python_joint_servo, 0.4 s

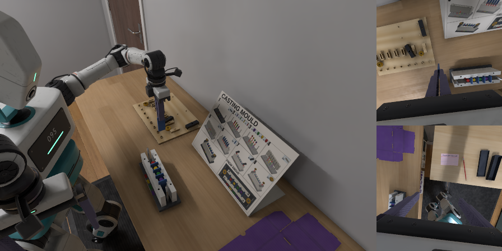R joints 144 62 -101 110 -52 115 -71, 320 -300 314, 0 0 -100, -82 -57 0, 128. L joints 105 53 -83 102 -77 107 -97, 439 264 190, 0 0 -100, 52 -85 0, 5. Torso joints 331. Base. Camera 599 -490 822, -4 74 -67, 100 6 0
right.servo_j([2.514, 1.080, -1.771, 1.913, -0.913, 2.008, -1.243])
right.gripper.move(0.128)
left.servo_j([1.831, 0.920, -1.449, 1.777, -1.343, 1.859, -1.692])
left.gripper.move(0.005)
torso.move(0.331)
base.move(0.000, 0.000, 0.000)

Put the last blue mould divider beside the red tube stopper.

right.servo_j([2.515, 1.078, -1.770, 1.908, -0.911, 2.011, -1.244])
left.servo_j([1.922, 0.660, -1.506, 1.758, -1.237, 1.783, -1.464])
left.gripper.move(0.000)
torso.move(0.329)
